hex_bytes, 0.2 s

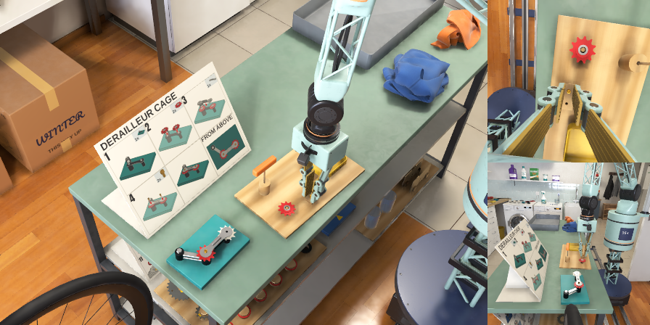R 199 1343 1026, 0 100 -1, -70 1 71, 17. Camera 1385, 1 77 64, 100 -1 0

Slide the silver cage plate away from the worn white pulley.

800800800800800800E6B
